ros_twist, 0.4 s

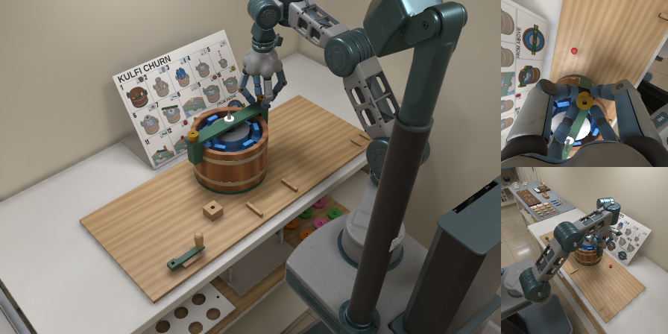R 564 -58 215, 0 0 -100, -93 36 0, 37, tips 0 -28 157, 28 0 157, 0 28 157, -28 0 157. Base. Camera -372 686 1039, 59 -44 -68, -60 -80 0

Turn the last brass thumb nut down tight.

twist: {linear: {x: 0.000, y: 0.000, z: 0.000}, angular: {x: 0.00, y: 0.00, z: -0.23}}
gripper: {position: 0.030}
thumb: {thumb_x: 0.000, thumb_y: 0.012, thumb_z: -0.004}
index: {index_x: -0.016, index_y: 0.000, index_z: -0.006}
middle: {middle_x: 0.000, middle_y: -0.018, middle_z: -0.006}
ring: {ring_x: 0.018, ring_y: 0.000, ring_z: -0.006}
cmd_vel: {linear: {x: 0.000, y: 0.000}, angular: {z: 0.000}}
